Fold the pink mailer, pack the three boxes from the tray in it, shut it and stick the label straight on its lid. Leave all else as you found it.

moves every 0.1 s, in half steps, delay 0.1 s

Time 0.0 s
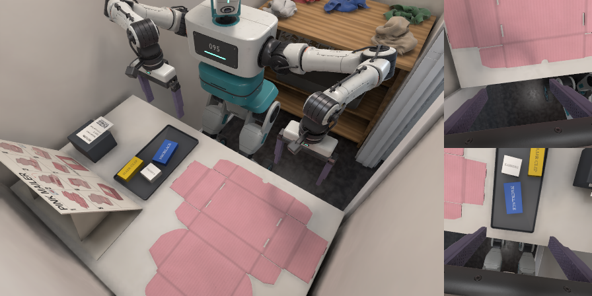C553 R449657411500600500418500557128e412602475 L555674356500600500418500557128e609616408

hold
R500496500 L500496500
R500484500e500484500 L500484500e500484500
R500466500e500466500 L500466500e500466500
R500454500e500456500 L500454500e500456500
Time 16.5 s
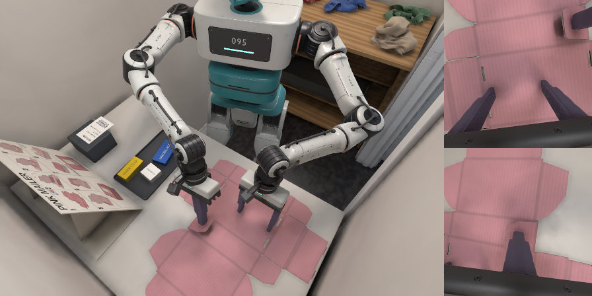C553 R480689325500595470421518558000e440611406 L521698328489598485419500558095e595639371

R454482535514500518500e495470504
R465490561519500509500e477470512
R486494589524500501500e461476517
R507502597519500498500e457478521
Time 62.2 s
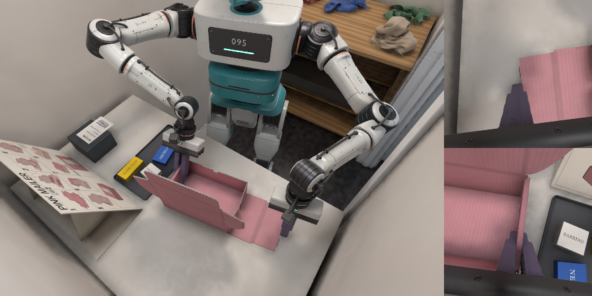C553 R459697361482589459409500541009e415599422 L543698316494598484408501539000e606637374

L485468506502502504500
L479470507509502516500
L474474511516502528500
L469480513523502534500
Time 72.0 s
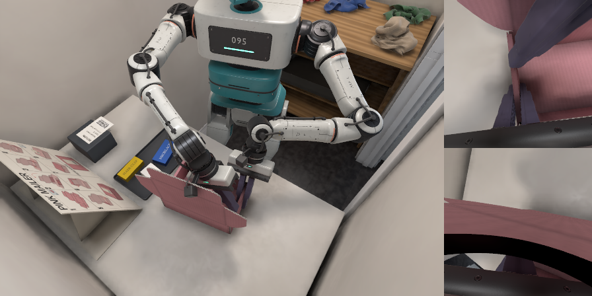C553 R506682329540590481418544535000e442616406 L511696338481589458408500540010e598644373

hold
R497536499 L497520503506500498515
R497512499 L497504503
R499486498 L497500503
R493464503501502506540
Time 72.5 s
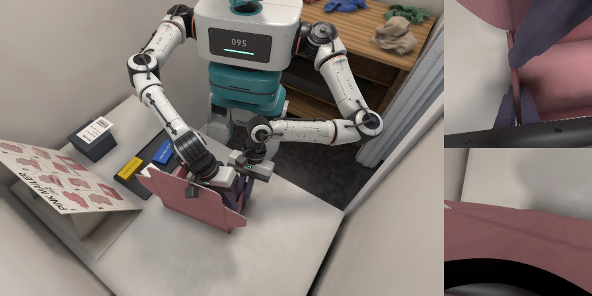C553 R506681329538591483416541536000e443615405 L511696338482590459408500540020e597644373

R458464524499506509540e460460513 L500498500
R421484545502510514540e426456530
R404496554503512516540e418460537
R403498557504510515540e424464541
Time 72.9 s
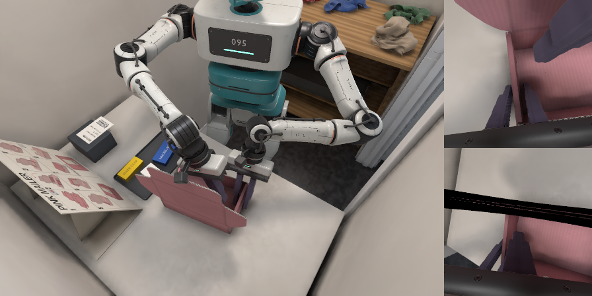C553 R492675337528594481416534542000e430606411 L510695338482590460408499540025e597643373

R403498557504510515540
R403498557505512517540 L500496500
R405498558507512517540 L500458500e499476492
R405496558506510515540 L502418499500502500512e496458486
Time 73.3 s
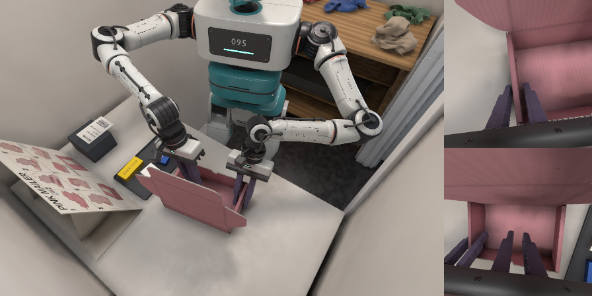C553 R472675350515597483416522550039e416600421 L510692338482590460408499540025e597641372

R404496556504510515529 L509410501499508498500e504456489
R404500556505512517500 L513424501501518497500e513460494
R406510555505512517500 L521450498502526495500
R408522555507512517500 L526474495501532493500
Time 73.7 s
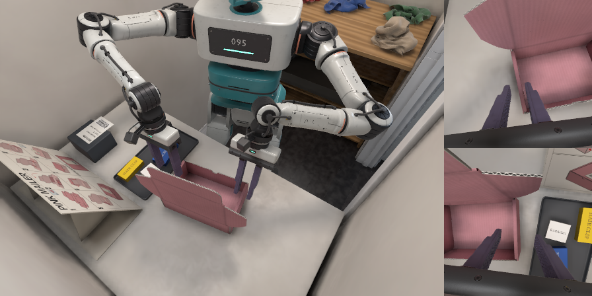C553 R451675362502599484419511557068e405597432 L514675338479590463414501551037e600633371

R413538550507512517500e470502537 L527484497504534494500
R421548545506510515500e478502529 L528486499504534494500
R453532527504506509500e488506514 L529484496501534493500
R484512509 L529484496501536493500
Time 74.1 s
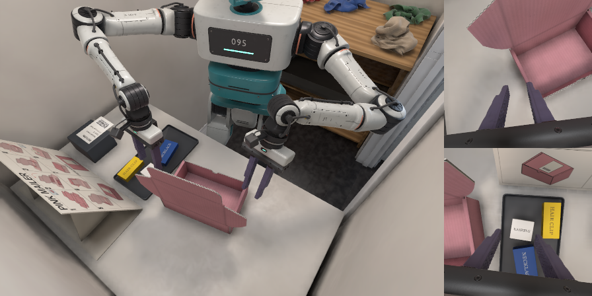C553 R435682371492599489423501563068e399598439 L520671338475592470430504572037e607630373

L530484498504536494500
L530484498504534494500
L530484498501534493500
L530484498501536493500
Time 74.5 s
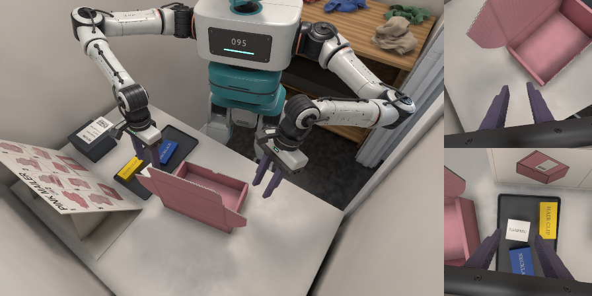C553 R435683371491599489423501563068e399598439 L526667337473594480452505588037e612627375

L530484498501536493500
L530484498501534493500
L530484498503534492500
L527482497503534492500
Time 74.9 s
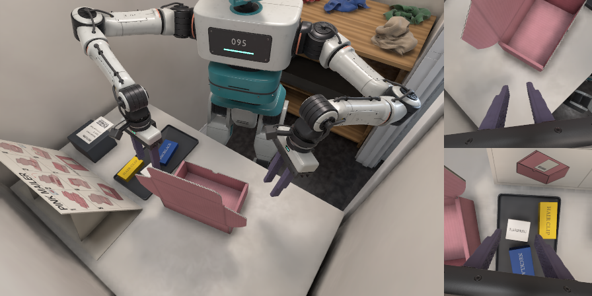C553 R435683371491599489423500563068e399598439 L533664337473596489478505597037e614625376

L518482492501536493500
L511480489501536493500
L503478486503534492500
L495476483503534492500
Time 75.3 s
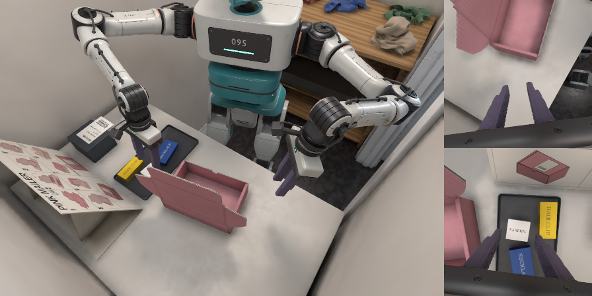C553 R435683371491599489423500563068e399598439 L536659335476597498505504600037e610622374

L491478480501534493500
L491476480501536493500e460474482
Re500500500 L491476480501536493500e460464487
L492478482502532495500e466462491
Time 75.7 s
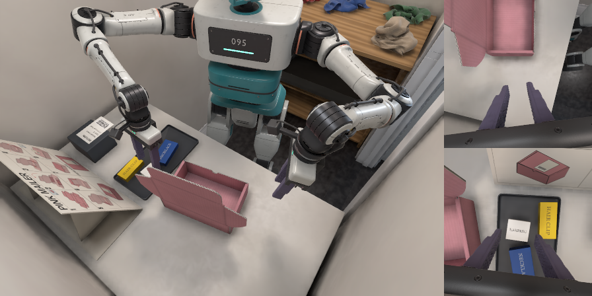C553 R435683371491599489423500563068e399598439 L534653330482598505532501595037e600616370

L497486488501518497500
L499494494499506498500
L502502499
hold
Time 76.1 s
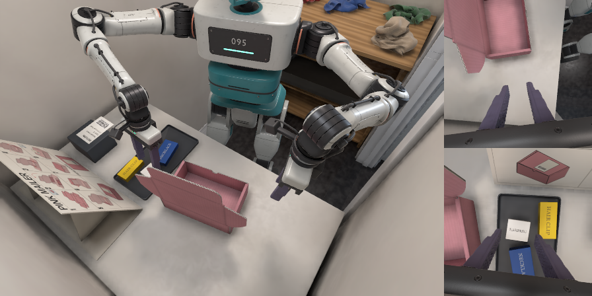C553 R435683371491599489423500563068e399598439 L533652329484598507540500592037e597613369

hold
hold
R501500502
R502498504 L502502499
R500496504
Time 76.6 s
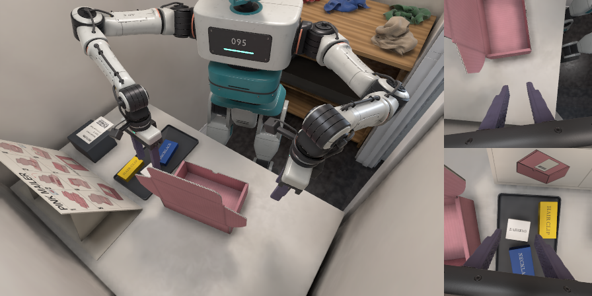C553 R435683372491599489423500563068e399598439 L533652329484598507540500592037e597614369

hold
hold
R502532499
R504562498
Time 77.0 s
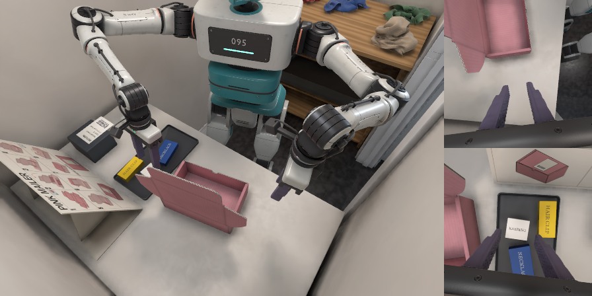C553 R435685372492599489423501563068e399599439 L533652329484598507540500592037e598614369

R502562499
R500542500
R500520500
R500506500
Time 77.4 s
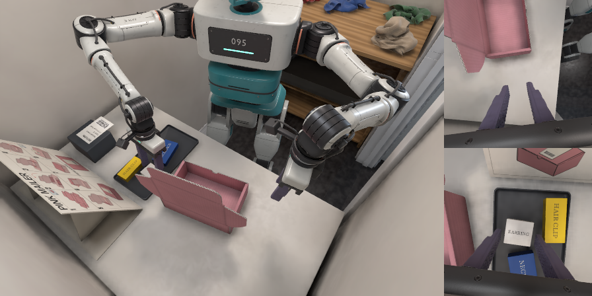C553 R435695372491599489423500563068e399604437 L533652329484598507540500592037e598614369

hold
R500500500500500500497
R500500500500500500496
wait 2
R500500500500500500497
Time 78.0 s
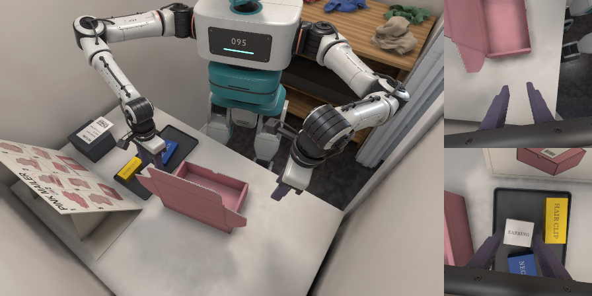C553 R435695372491599489423500563064e399604437 L533652329484598507540500592037e598614369

hold
R500500500500500500497
hold
R500500500500500500497
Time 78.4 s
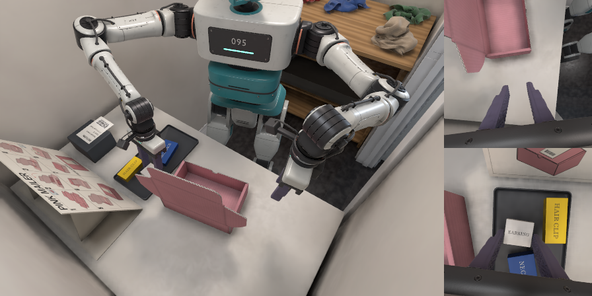C553 R435695372491599489423500563058e399604437 L533652329484598507540500592037e598614369

hold
R500500500500500500497
hold
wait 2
R500468500
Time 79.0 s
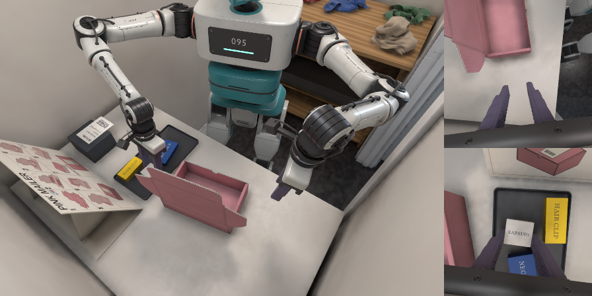C553 R435695372491599489423500563054e399604437 L533652329484598507540500592037e598614369

R502436499
R507416495500496500500e508460508
R518414490500490500500
R544432477501488502500
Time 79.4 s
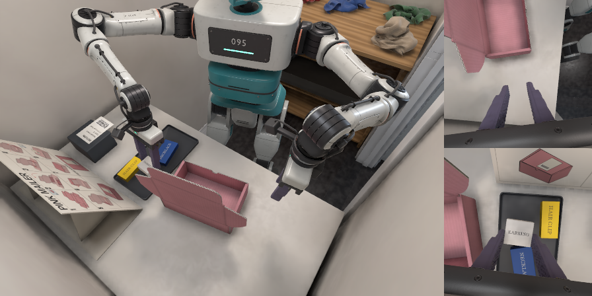C553 R437678371492599488421501561054e400596439 L533652329484598507540500592037e597614369

R571458463503486501500
R586480461502486499500e555486441 L502500499
R591494463500488500500e559490444
R595498468498488501500e561496445
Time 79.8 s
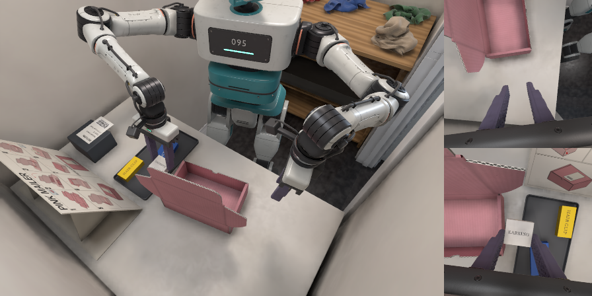C553 R455672363493599489415500552054e412593427 L534652329484598507540500592037e598614369

R596502470497488499500e563500449
R594504471499488498500e565502453
R595506473500488500500e570506455
R595506473500488500500e573508458
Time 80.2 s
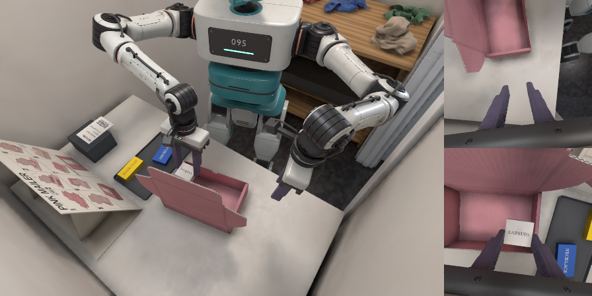C553 R476673356493599488410499544054e427594416 L534652329484598507540500592037e598614369

R589504473499490498500
R554502483497494499500
R517500495
hold
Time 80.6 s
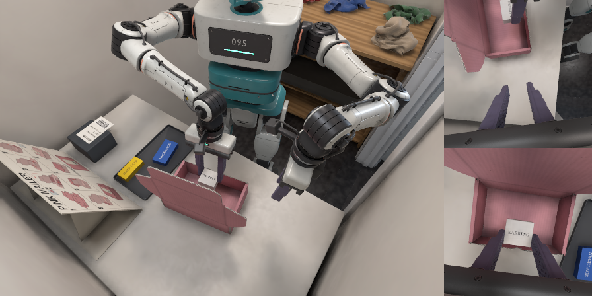C553 R488674353494599487408500540054e437595411 L534652329484598507540500592037e598614369

hold
hold
hold
R499536498
R501572497
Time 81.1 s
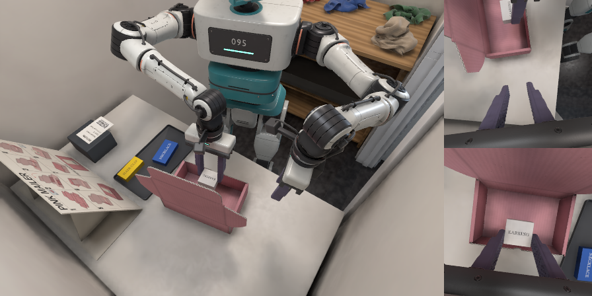C553 R488674352494599487408500540054e437597411 L534652329484598507540500592037e598614369

R502586499
R502576499e505532491
R500556500
R500534500500500500510
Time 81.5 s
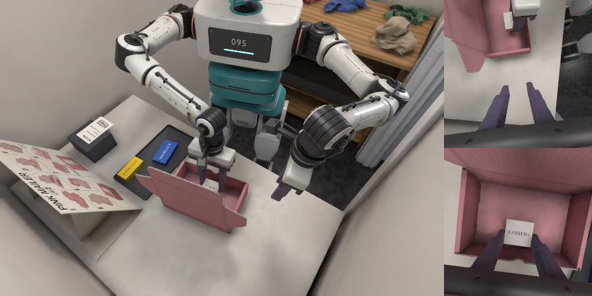C553 R488692352494599487408500540054e438604408 L534652329484598507540500592037e598614369

R500516500
hold
hold
hold
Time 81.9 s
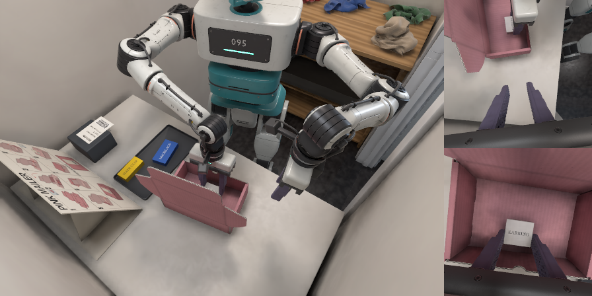C553 R488695352494599487408500540064e438606408 L534652329484598507540500592037e598614369

hold
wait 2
R500456500
R496414502500500500516
R483406507e480450519
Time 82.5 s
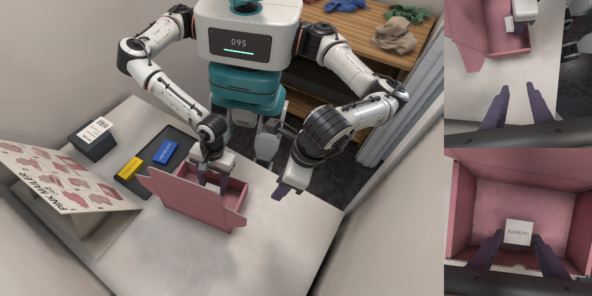C553 R488688352494599487408500540064e437601409 L534652329484598507540500592037e598614369

R464426518e467456525
R439456530502498499500e441468536
R417482540
R408492544
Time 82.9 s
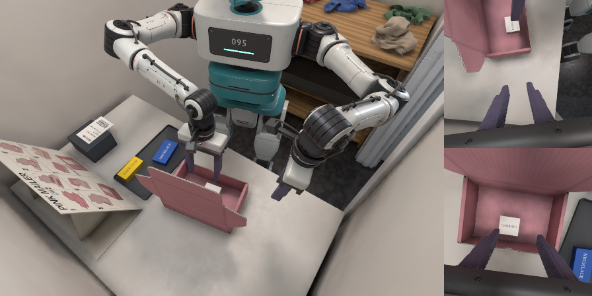C553 R478675357495599487408500539080e424594417 L534652329484598507540500592037e598614369

R409496546
R409498547e428496561
R413502550501498502500e434496565
R423514559e436506569
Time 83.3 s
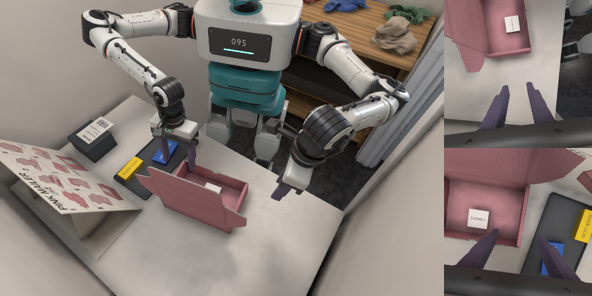C553 R458674367495599487408501539080e408593431 L534652329484598507540500592037e598614369

R431526568e440514569
R440536573e445520569
R452540571e455522563
R473528544
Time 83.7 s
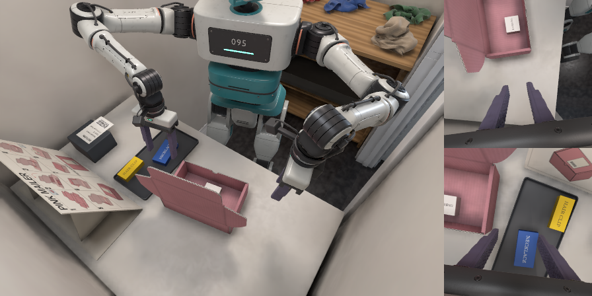C553 R443680383495599487408500538080e395598447 L534652329484598507540500592037e598614369

R493510514
hold
R500500500
R500504500
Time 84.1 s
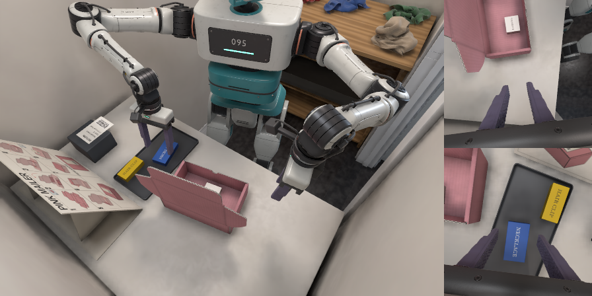C553 R441682386495599487408500538080e394598448 L534652329484598507540500592037e598614369

R500530500500498500500
R499554498
R499552498
R500540500
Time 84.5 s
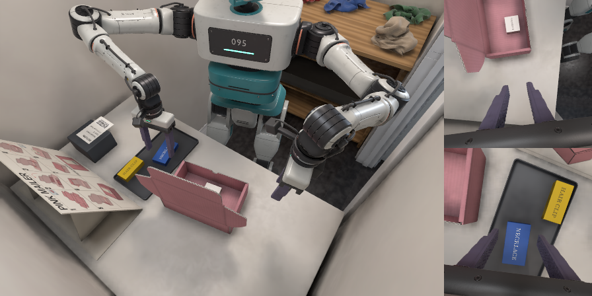C553 R441690386495599487407500537080e394602446 L534652329484598507540500592037e598614369

R503534501
R502530499
R500518500e502502495
hold
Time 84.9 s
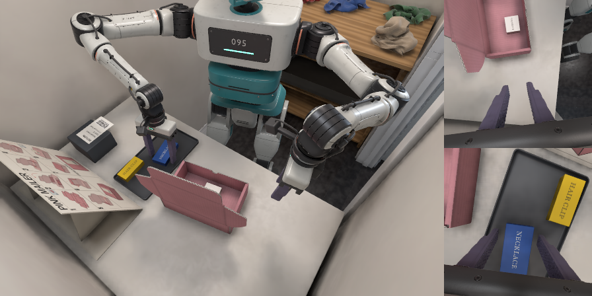C553 R441697386495599487407500537080e395605444 L534652329484598507540500592037e598614369

hold
R500498500500500500497
R500500500500500500496
hold
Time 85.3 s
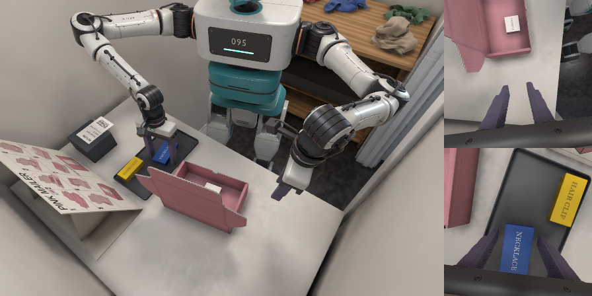C553 R441697386495599487407500537077e395604444 L534652329484598507540500592037e598614369

R500500500500500500497
hold
R500500500500500500497
hold
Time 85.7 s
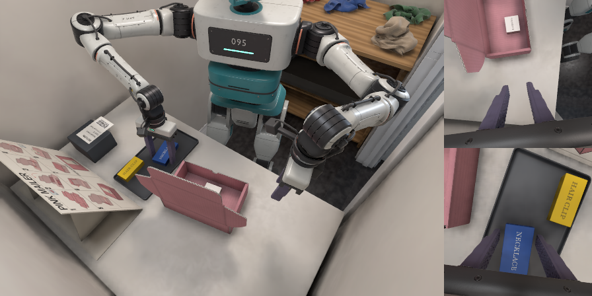C553 R441697386495599487407500537070e395604444 L534652329484598507540500592037e598614369

R500500500500500500497
hold
R500500500500500500497
hold
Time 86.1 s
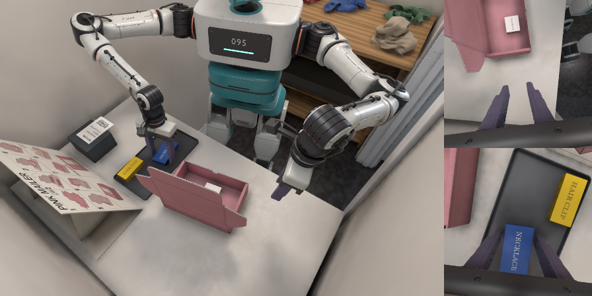C553 R441697386495599487407500537064e395604444 L534652329484598507540500592037e598614369

R500500500500500500497
hold
R500500500500500500497
hold
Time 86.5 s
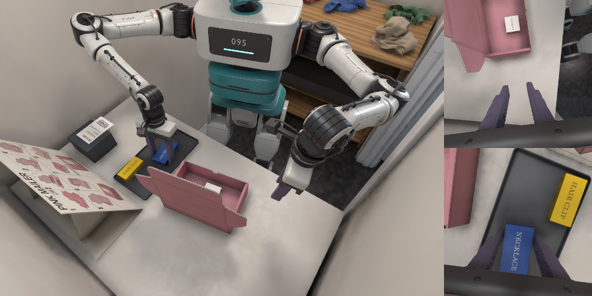C553 R441697386495599487407500537058e395604444 L534652329484598507540500592037e598614369

R500500500500500500497
hold
R500500500500500500497
hold
hold
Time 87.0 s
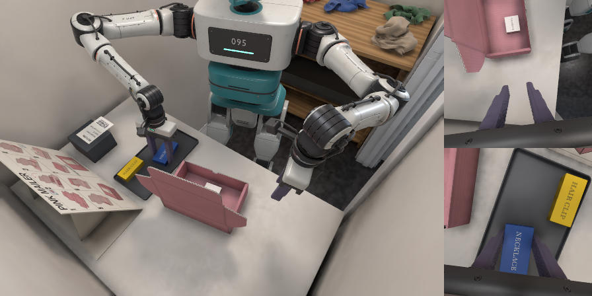C553 R441697386495599487407500537054e395604444 L534652329484598507540500592037e598614369

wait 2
R500468500
R501436497
R506414489
R516410476500502500500e517458493
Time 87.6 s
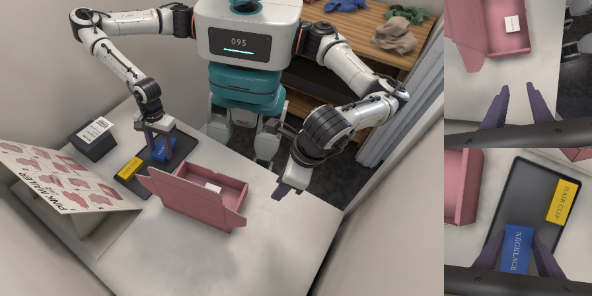C553 R442686385495599487407500537054e395600446 L534652329484598507540500592037e598614369

R532432447e537464458
R547462421e553478430
R554484407502502499500e563490419
R555492405e569502418
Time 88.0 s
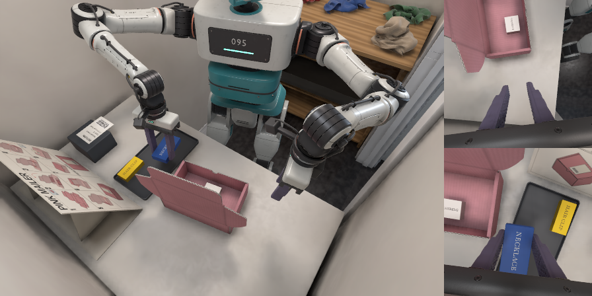C553 R451675370495599488408500539054e405594433 L534652329484598507540500592037e598614369

R555500405e573506425
R554506403498502501500
R552508402
R548506408
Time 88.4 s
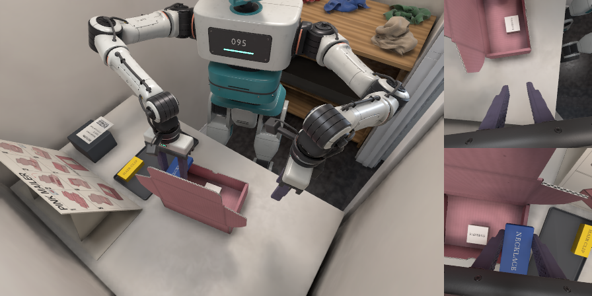C553 R463676349494599489408499540054e423598417 L534652329484598507540500592037e598614369

R528504444
R509502481
R497500497496500500500
hold
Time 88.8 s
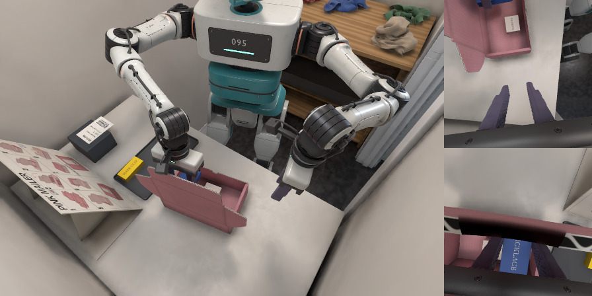C553 R467676342494599488408500540054e430600412 L534652329484598507540500592037e598614369

hold
R500536500
R500572500500502500500
R498586501e502538490
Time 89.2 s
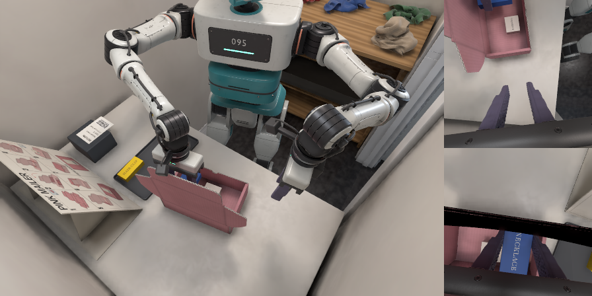C553 R467684342494599487408500540054e429604412 L534652329484598507540500592037e598614369

R500576500e505532491
R501556502e504524494
R500534500500500500510
R500516500
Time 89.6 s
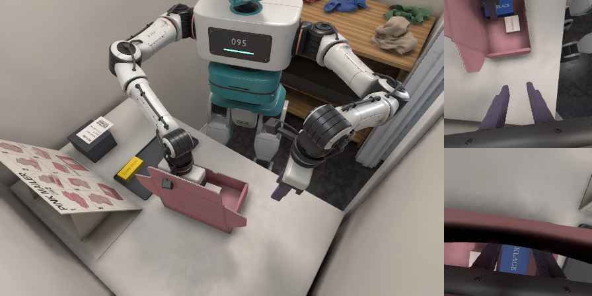C553 R467697342494599487409500541054e430610410 L534652329484598507540500592037e598614369

hold
hold
hold
hold
R500458500500502500500
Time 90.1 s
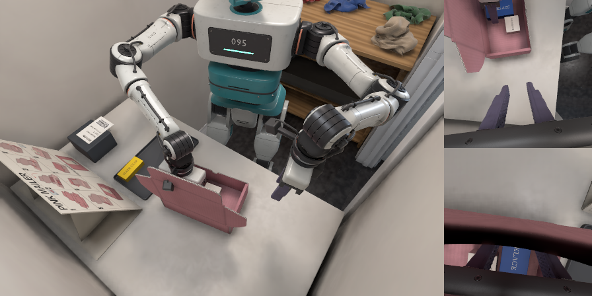C553 R467697342494599487409500541064e430610410 L534652329484598507540500592037e598614369

R500416500500504500504
R497400503500504500500
R490410513500504500500e488448518
R470440537500504500500
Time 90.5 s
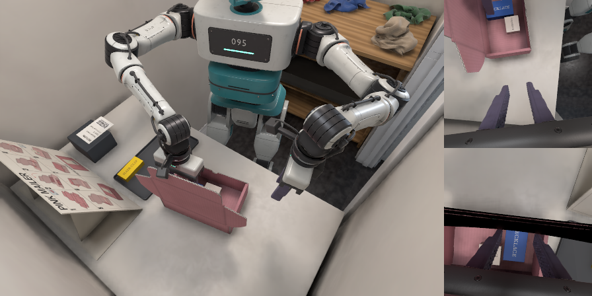C553 R466678343494599487410500543068e428600413 L534652329484598507540500592037e598614369

R448470561500504500500
R438488574502504499500
R436494575502504499500
R428500566502504499500e434492563
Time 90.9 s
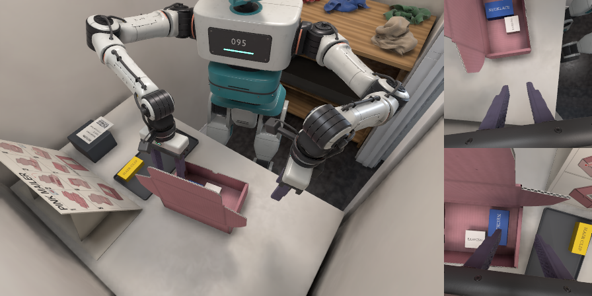C553 R453674358494599487411501546068e412595425 L534652329484598507540500592037e598614369

R419508554503506501500e442498562
R413516540503506501500e449510554
R409522526e456516549
R408524518500504500500e461518547
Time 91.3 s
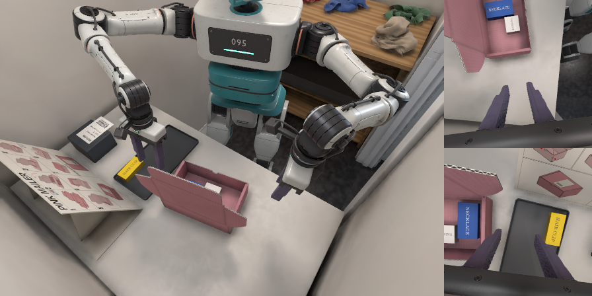C553 R435676367493599488413500549068e401597438 L534652329484598507540500592037e598614369

R407524516500504500500
R407524516501504502500
R413524515501504502500
R446514510
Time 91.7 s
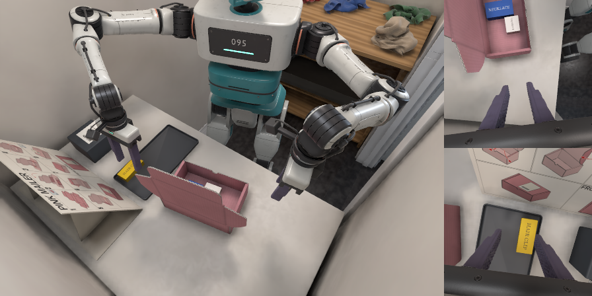C553 R415682370493599488414500551068e393602448 L534652329484598507540500592037e598614369

R482504503500502500500
R499500498
hold
R500506500
